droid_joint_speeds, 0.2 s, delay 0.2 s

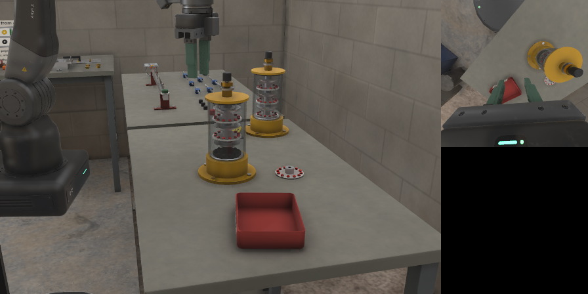R joints 7 21 79 0 80 20, 501 -125 300, 0 -1 -100, 47 88 -1, 42. Torso joints 453. Base. Camera 527 -1110 475, 2 94 -34, 100 -2 0

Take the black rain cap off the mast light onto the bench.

[-0.41, 0.16, -0.29, 0.01, 0.11, 1.06, 0.62, 0.000, 0.000, 0.000, 0.00]
